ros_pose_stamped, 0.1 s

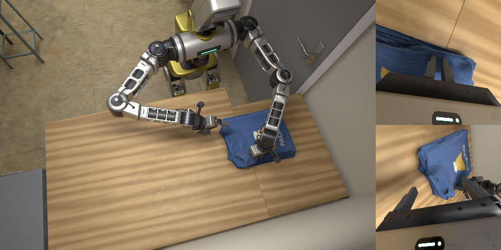R 420 -68 155, 17 68 -71, 24 67 70, 110. L 604 86 65, 17 -1 -98, -3 -100 0, 14. Base. Camera 748 -375 1223, -34 16 -93, 36 93 3
right_pose: {position: {x: 0.4204, y: -0.0683, z: 0.1551}, orientation: {x: 0.143, y: 0.913, z: 0.379, w: 0.035}}
right_gripper: {position: 0.1098}
left_pose: {position: {x: 0.6043, y: 0.0857, z: 0.0651}, orientation: {x: 0.996, y: -0.014, z: 0.087, w: 0.001}}
left_gripper: {position: 0.0141}
base: {forward: 0.0000, left: 0.0000, turn_left: 0.000}

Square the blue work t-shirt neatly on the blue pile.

right_pose: {position: {x: 0.4207, y: -0.0683, z: 0.1550}, orientation: {x: 0.143, y: 0.913, z: 0.379, w: 0.034}}
left_pose: {position: {x: 0.6043, y: 0.0857, z: 0.0611}, orientation: {x: 0.996, y: -0.014, z: 0.087, w: 0.002}}
base: {forward: -0.0001, left: 0.0000, turn_left: 0.000}
